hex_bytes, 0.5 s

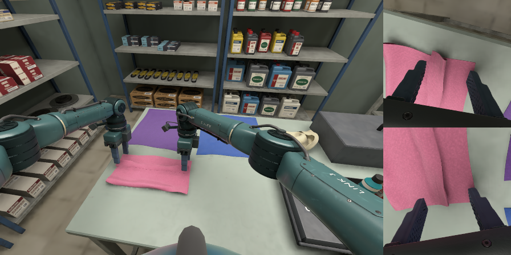R -22 514 403, -4 96 -26, 14 26 95, 58. L -285 515 437, -5 96 -26, 15 27 95, 57. Base. Head 0 40. Camera 546, 0 64 77, 100 0 0

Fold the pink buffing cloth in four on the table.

7FB8397EF8008008007448028417EE800800800757800800800800800
